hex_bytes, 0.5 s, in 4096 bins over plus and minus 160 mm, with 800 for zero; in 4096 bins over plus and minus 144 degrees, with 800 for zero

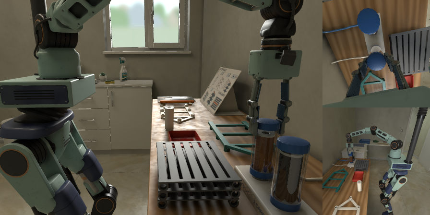R 263 172 531, 0 100 0, -99 0 -11, 57. Base. Camera 354, 0 23 97, 100 1 0

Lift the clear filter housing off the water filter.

80D7FD7D18028024A2B24800800800
